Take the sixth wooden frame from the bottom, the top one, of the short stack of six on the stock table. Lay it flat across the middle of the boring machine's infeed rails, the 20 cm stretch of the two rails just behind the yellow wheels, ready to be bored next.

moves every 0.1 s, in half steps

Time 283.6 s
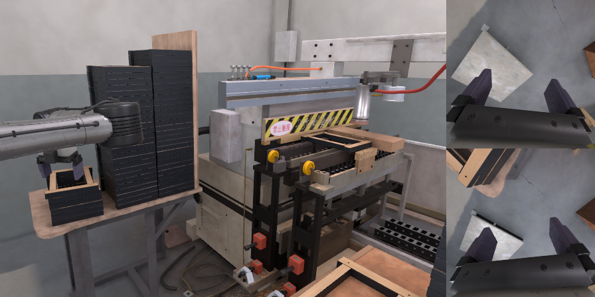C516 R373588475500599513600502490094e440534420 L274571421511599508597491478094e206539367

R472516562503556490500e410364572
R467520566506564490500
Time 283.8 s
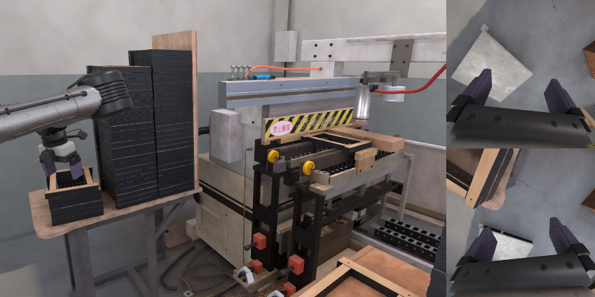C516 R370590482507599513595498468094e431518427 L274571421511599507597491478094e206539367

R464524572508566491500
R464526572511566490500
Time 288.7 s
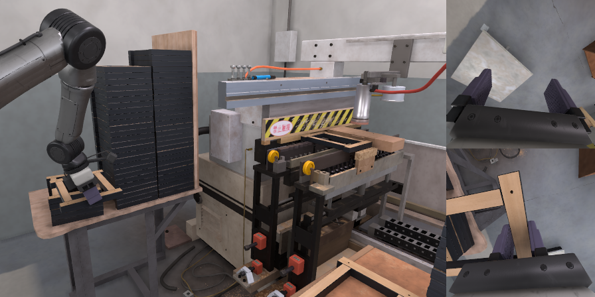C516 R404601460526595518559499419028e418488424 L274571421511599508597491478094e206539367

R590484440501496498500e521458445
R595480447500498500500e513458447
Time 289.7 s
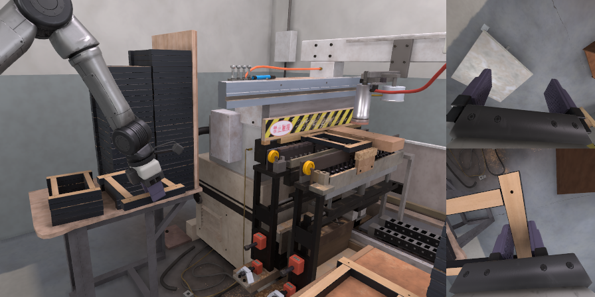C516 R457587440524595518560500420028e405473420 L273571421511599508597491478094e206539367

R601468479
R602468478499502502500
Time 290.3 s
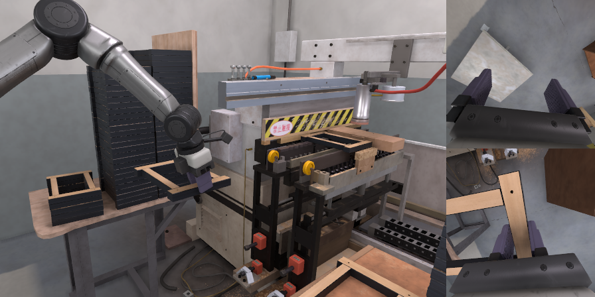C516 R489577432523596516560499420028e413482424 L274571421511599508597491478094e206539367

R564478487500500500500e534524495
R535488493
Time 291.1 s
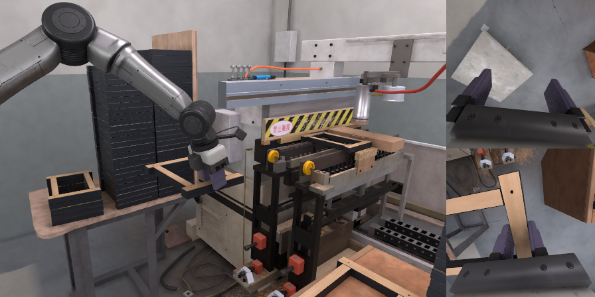C516 R496575431523596516560499420028e417485423 L274571421511599507597491478094e206539367

B500492500
R501498503 B501484500
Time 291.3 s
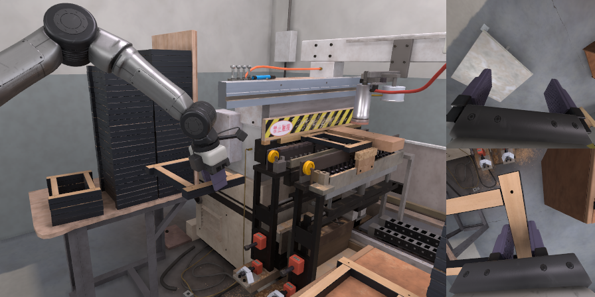C516 R497576432523596516560499420028e419485423 L275571421511599507597491478094e207539368

B502475500
B502466500
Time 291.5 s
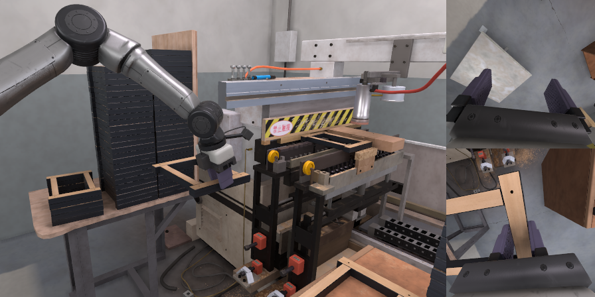C516 R502576436523596516560499420028e422486426 L280571425511599507597491478094e211539371

B503459500
B504453500
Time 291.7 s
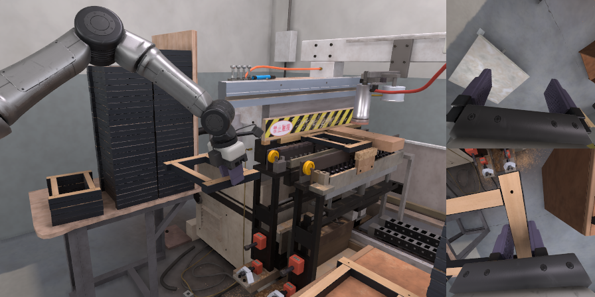C516 R510575441523596516560499420028e429486432 L288571431511599507597491478094e218539376

B504447500
B504441500
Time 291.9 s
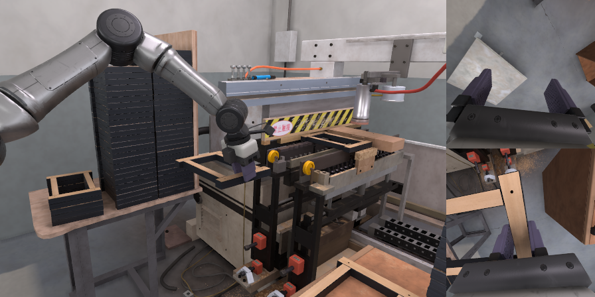C516 R519576449523596516560499420028e438486439 L297571439511599507597491478094e227539383

B504437500
B504434500
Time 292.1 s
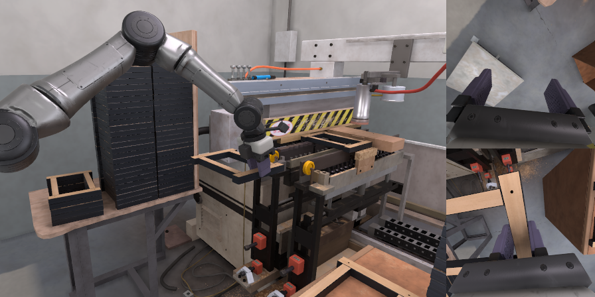C516 R531575457523596516560499420028e450486447 L309571447511599508597491478094e238539391

B505432500
B505430500
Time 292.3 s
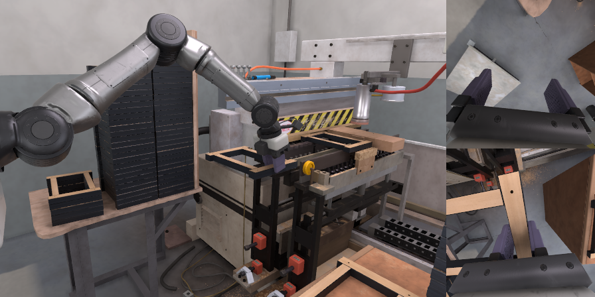C516 R543575467523596516560499420028e462486456 L321571456511599507597491478094e250539400

B504431500
B505431500
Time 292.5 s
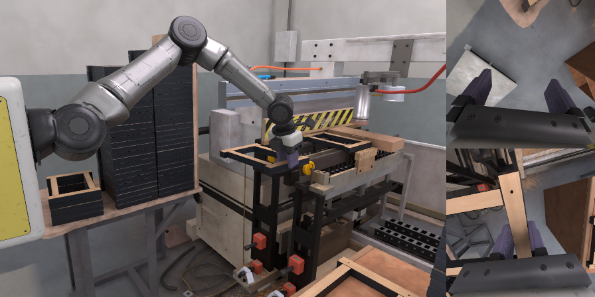C516 R556575476523596516560499420028e474486465 L333571466511599508597491478094e262539409

B505434500
B504437500
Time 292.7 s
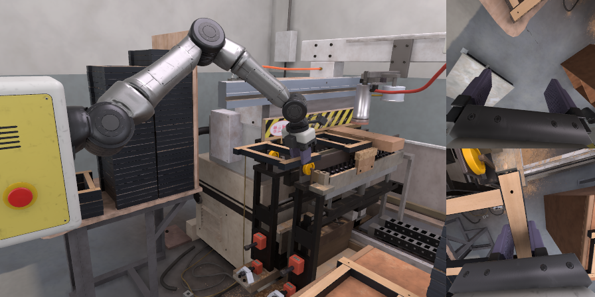C516 R567575485523596516560499420028e486486474 L345571474511599508597491478094e274539418

B504441500
B504446500
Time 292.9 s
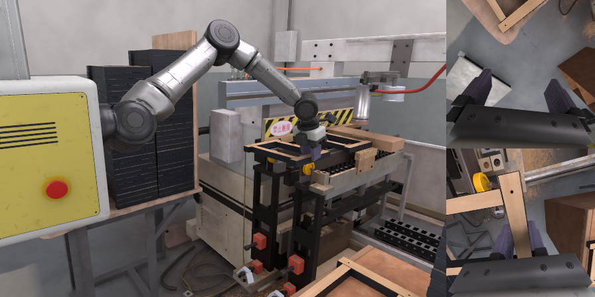C516 R577575492523596516560499420028e496486482 L355571482511599507597491478094e285539426

B503452500
B503459500
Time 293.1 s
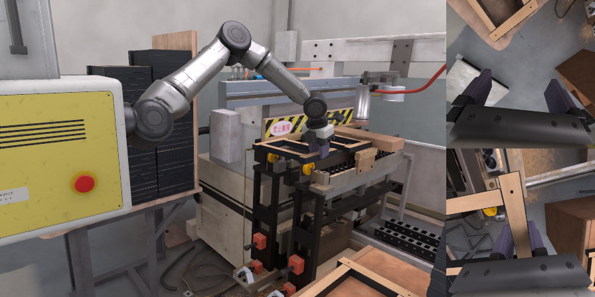C516 R586575499523596516560499420028e505486488 L363571488511599508597491478094e293539433

B503466499
B502474499
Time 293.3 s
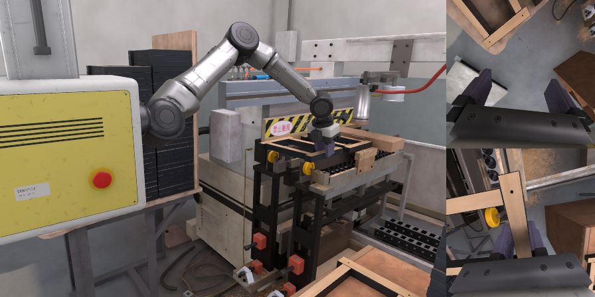C516 R591575503523596516560499420028e511486493 L369571493511599508597491478094e300539438

B501482500
B500490501
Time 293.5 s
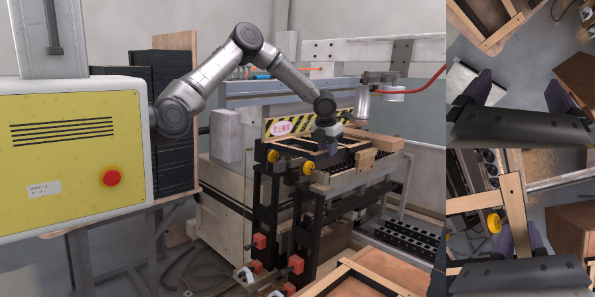C516 R594575505523596516560499420028e515486496 L372571495511599508597491478094e303539440

hold
hold
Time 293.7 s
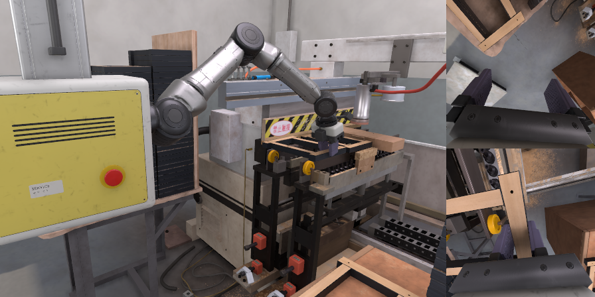C516 R594575505523596516560499420028e515486496 L372571494511599507597491478094e304539441

hold
hold
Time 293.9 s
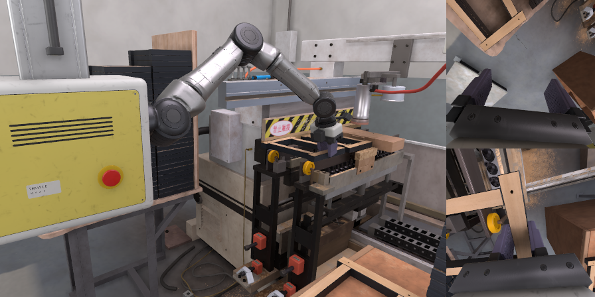C516 R593575504523596516560499420028e515486496 L371571494511599507597491478094e304539440

hold
hold
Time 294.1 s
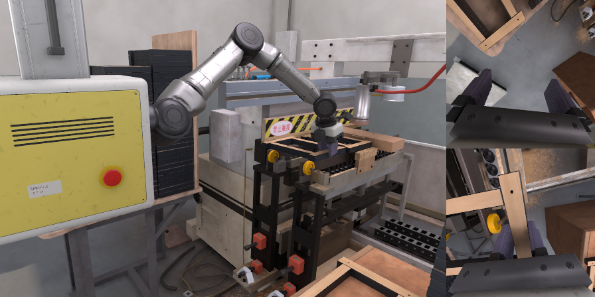C516 R594575505523596516560499420028e515486496 L372571494511599508597491478094e304539440

hold
hold
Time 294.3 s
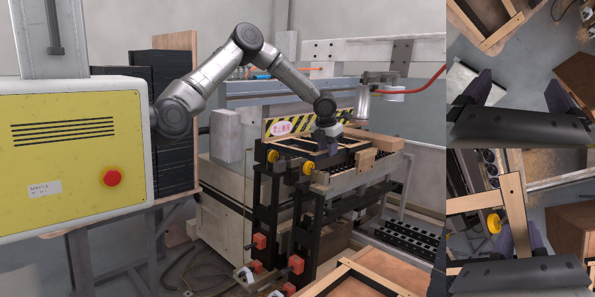C516 R594575505523596516560499420028e515486496 L371571494511599507597491478094e304539441

R515500521
R534502544503500502500
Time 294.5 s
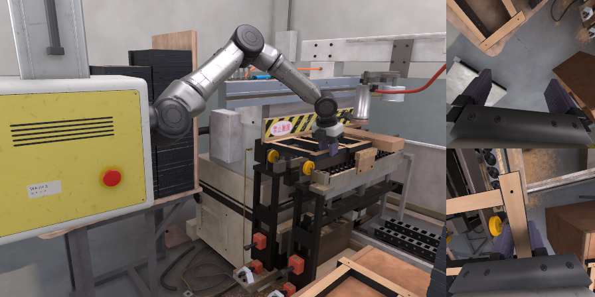C516 R596576508523596516560499420028e516487497 L371571494511599507597491478094e304539441

R548504564
R554504572503500502500
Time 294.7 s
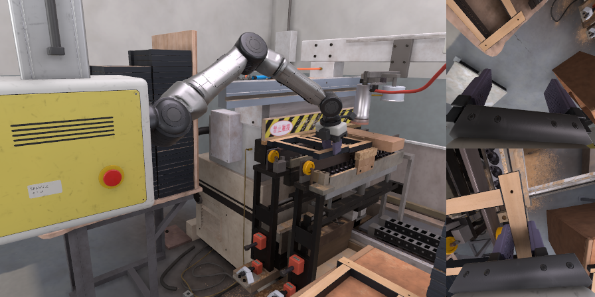C516 R602576515522596517560500420028e519492498 L372571494511599508597491478094e304539441

R551506570503500502500
R545506565503500502500e533566508
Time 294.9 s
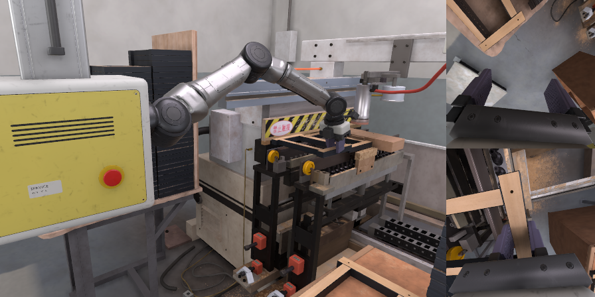C516 R607577522521596517560501420028e523499499 L372571494511599508597491478094e304539441

R538510558e530564504
R528516550e530554497
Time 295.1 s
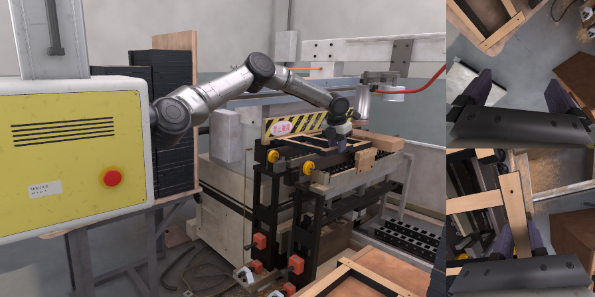C516 R611579528521596517560501420028e526507500 L372571494511599508597491478094e304539441

R516524540
R507526527
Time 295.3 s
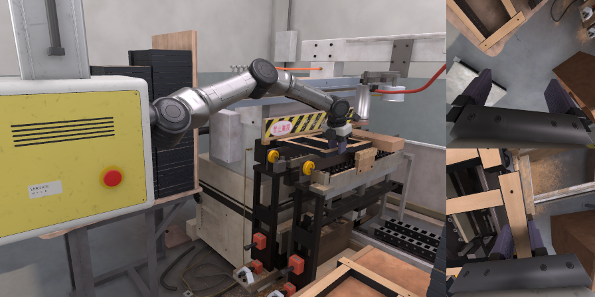C516 R613582532521596517560501420028e528512500 L372571494511599507597491478094e304539441

R501524517503500502500
R498518511
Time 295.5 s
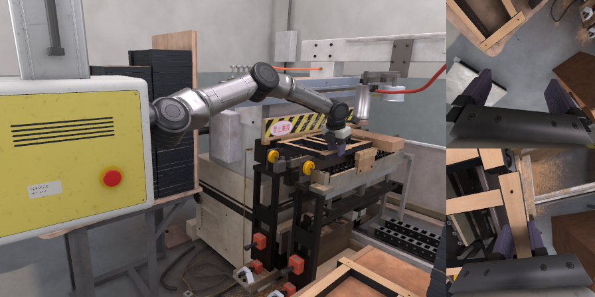C516 R613584533521596517559501420028e530514499 L372571494511599507597491478094e304539441

hold
hold
hold
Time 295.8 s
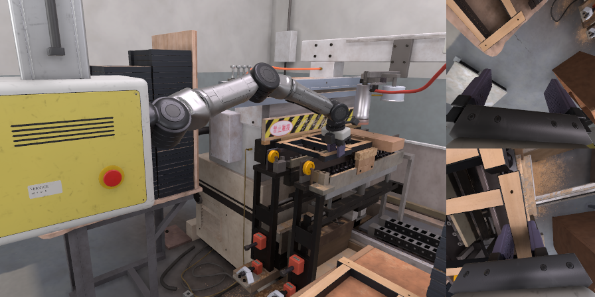C516 R613585533521596518560502420028e530515499 L372571494511599507597491478094e304539441

R500500500500500500520
hold
hold
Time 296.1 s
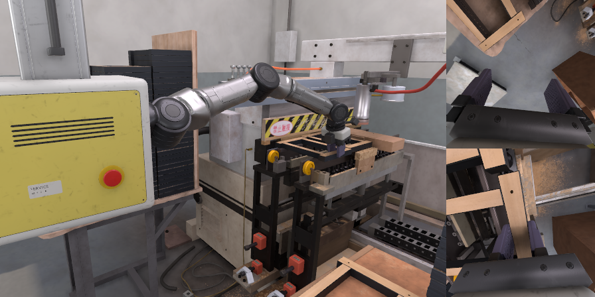C516 R613585534521596518560502420028e530515499 L372571494511599507597491478094e304539441

hold
hold
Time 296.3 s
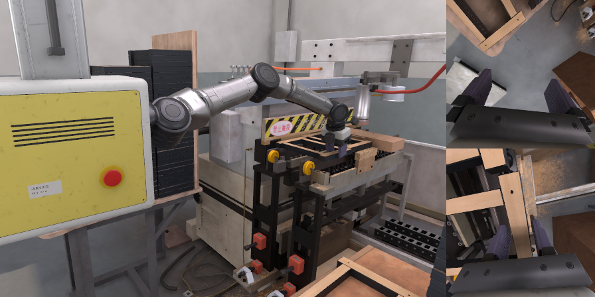C516 R613585534521596518560502420046e530515499 L372571494511599507597491478094e304539441

R500502500
R500498500
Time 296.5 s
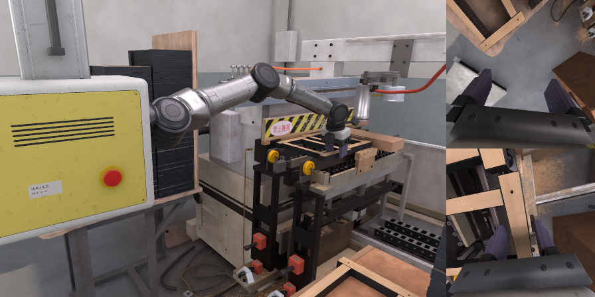C516 R613585534521596518560502420048e530515499 L372571494511599507597491478094e304539441

R497476498
R489450491500500500540
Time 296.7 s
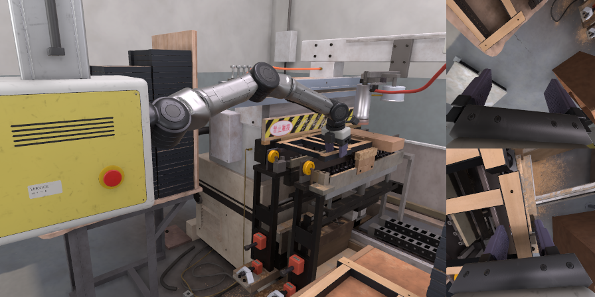C516 R612583533521596518560502420048e529513499 L372571494511599507597491478094e304539441

R478430475499500497540
R465424458499500497540
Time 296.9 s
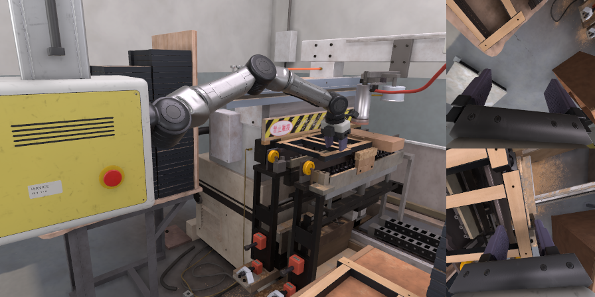C516 R610575531522596518560501420049e526506500 L372571494511599508597491478094e304539441

R453430442499500497540e442410503
R449442430500500496536e439414496
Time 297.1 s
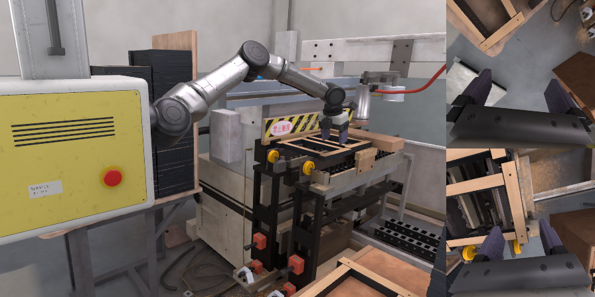C516 R605567525523596518560501420067e519496500 L372571494511599508597491478094e304539441

R451454433
R459464445499500497500
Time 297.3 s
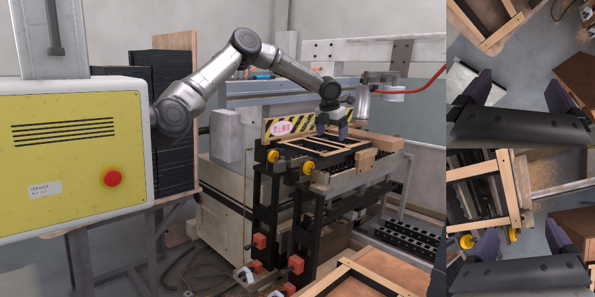C516 R600562518525595519560500420085e513487499 L372571494511599507597491478094e304539441

R477478468
hold
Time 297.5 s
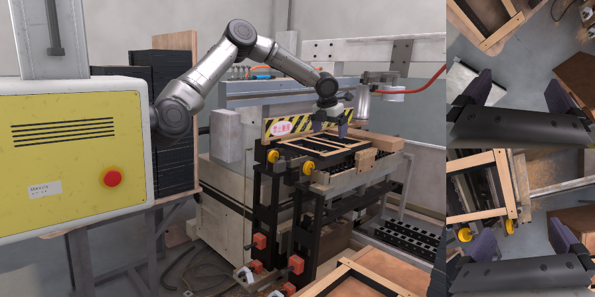C516 R597559514526595519560500420094e510483497 L372571494511599507597491478094e304539441

hold
hold
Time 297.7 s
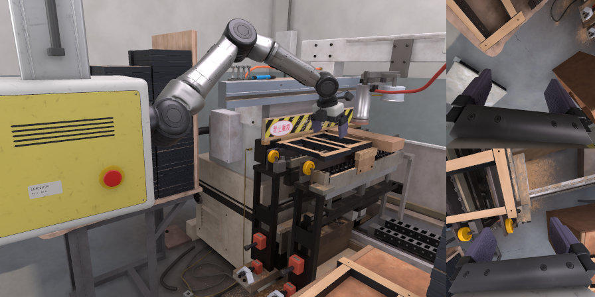C516 R597559513525595519560500420094e510483498 L372571494511599508597491478094e304539441

hold
hold
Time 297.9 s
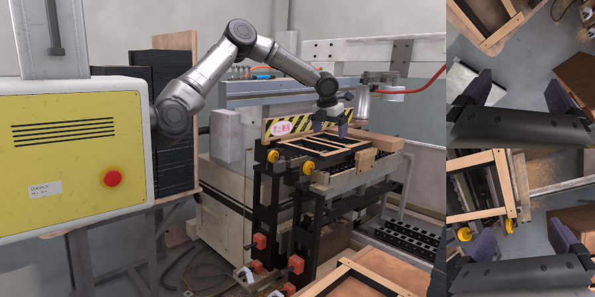C516 R597559513525595518560500420094e510483498 L372571494511599507597491478094e304539441

hold
hold
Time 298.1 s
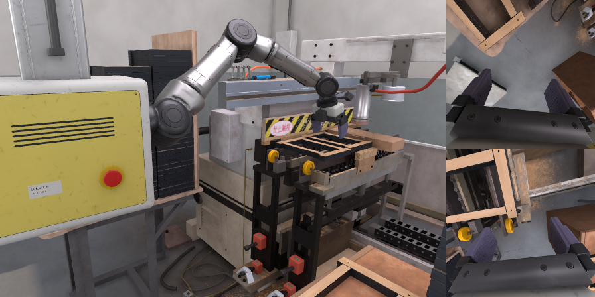C516 R597559513525595518560500420094e510483498 L372571494511599507597491478094e304539441

hold
hold
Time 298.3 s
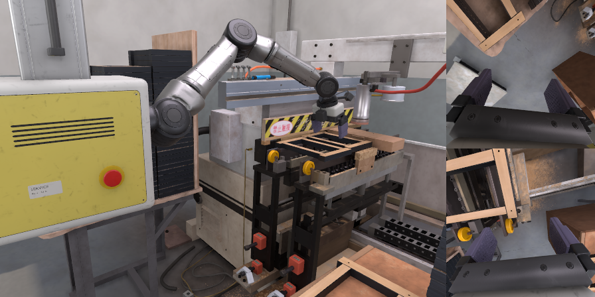C516 R597559514525595518560500420094e511483498 L372571494511599507597491478094e304539441

hold
